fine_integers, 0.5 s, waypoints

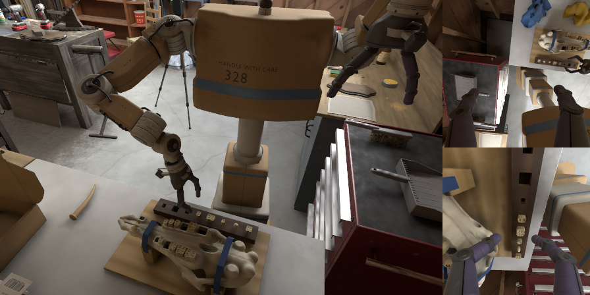R 309 -161 129, 6 33 -94, -98 17 0, 53, tips 0 -35 146, 0 35 146. L 341 227 575, 0 0 -100, 0 -100 0, 126, tips 0 75 146, 0 -74 147. Base. Camera 858 -9 806, -78 -9 -62, -15 99 3
30869,-16139,12888,-18448,21966,3145,5252,0,-3454,14560,0,3458,14641,34069,22749,57544,-31401,-6,39,12610,0,7456,14602,0,-7405,14655,0,0,0

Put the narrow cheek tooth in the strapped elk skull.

29532,-14899,7378,-18418,21945,3189,5278,0,-3460,14557,0,3470,14634,34075,22749,57547,-31404,-8,39,12610,0,7456,14602,0,-7405,14655,11,10,2
